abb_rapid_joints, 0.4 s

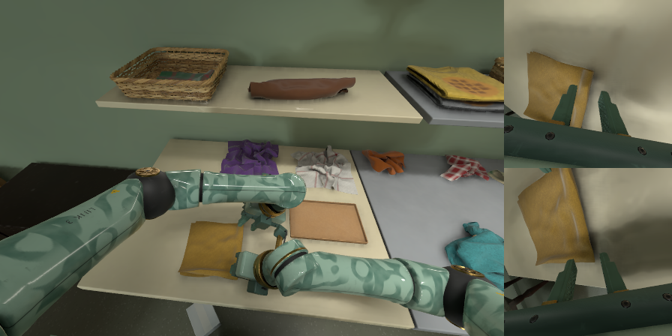R joints 45 23 -85 121 54 -84 119, 292 49 866, 17 48 -86, 0 -87 -49, 35. L joints 70 1 -95 75 110 -136 -52, 424 50 864, 0 47 -88, 0 -88 -47, 33. Torso joints 371. Base. Head 6 46. Camera 135 8 1409, 69 7 -72, 10 -99 0
T_ROB_R: MoveAbsJ [44.7,23.2,-85.0,121.1,54.4,-83.6,119.5], vmax, fine, tool0;
T_ROB_R: g_MoveTo 35.0;
T_ROB_L: MoveAbsJ [69.9,1.3,-94.6,75.2,110.5,-135.6,-52.1], vmax, fine, tool0;
T_ROB_L: g_MoveTo 32.8;
Set_torso [371.1];
Set_base [0.0,0.0,0.0];
Set_head [5.8,45.8];

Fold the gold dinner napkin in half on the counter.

T_ROB_R: MoveAbsJ [54.8,16.4,-84.5,121.2,73.3,-105.1,131.3], vmax, fine, tool0;
T_ROB_R: g_MoveTo 40.0;
T_ROB_L: MoveAbsJ [72.2,8.0,-87.0,84.1,110.3,-131.4,-56.2], vmax, fine, tool0;
T_ROB_L: g_MoveTo 37.8;
